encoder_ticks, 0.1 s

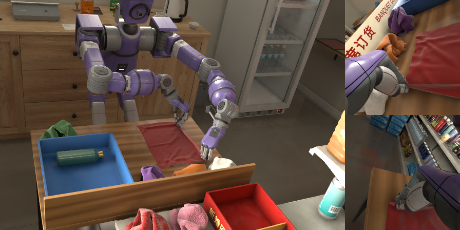R joints 112 7 -95 102 55 -57 41, 426 182 25, 0 -1 -100, 47 88 -1, 0, tips 14 37 125, 22 48 125, 4 48 126, -13 47 122. L joints 113 30 -87 45 112 -55 -46, 697 181 23, 0 0 -100, -61 79 0, 0, tips 14 -39 125, 19 -50 125, 5 -48 126, -12 -46 122. Torso joints 338. Base. Camera 1686 -533 927, -75 40 -52, 38 91 16
3327,2133,972,3212,2679,1399,2519,0,14,37,125,22,48,125,4,48,126,-13,47,122,3335,2387,1056,2565,3318,1423,1520,0,14,-39,125,19,-50,125,5,-48,126,-12,-46,122,338,0,0,2048

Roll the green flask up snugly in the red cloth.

3324,2119,966,3199,2673,1404,2524,0,17,58,117,20,37,120,5,42,123,-13,47,122,3330,2388,1061,2551,3323,1420,1502,0,17,-60,117,19,-38,120,5,-42,122,-12,-47,122,337,0,0,2048
